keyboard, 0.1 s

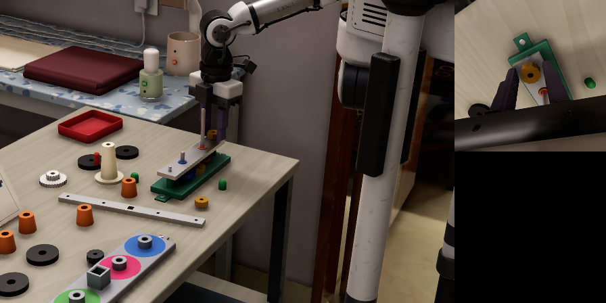R -3 647 1468, -1 100 0, 74 0 -67, 34. Base. Camera 716, 2 43 90, 100 -4 0

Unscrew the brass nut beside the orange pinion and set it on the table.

> x34
